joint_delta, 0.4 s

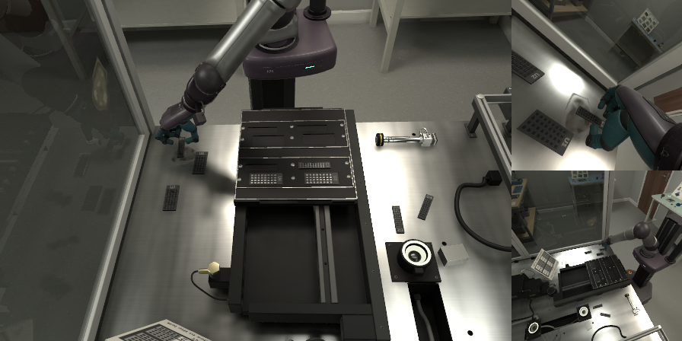R joints -10 44 -55 121 9 12 57, 347 -311 864, 0 0 -100, -8 -100 0, 19, tips 17 23 107, 17 71 107, 6 43 74, -10 40 66, -21 39 59. Torso joints 654. Base. Camera 1159 -148 1706, -63 3 -78, 12 99 -6

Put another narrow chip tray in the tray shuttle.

R507513515497505489502499t500501500i500499501m500500499r500500501l499500500 B500500500
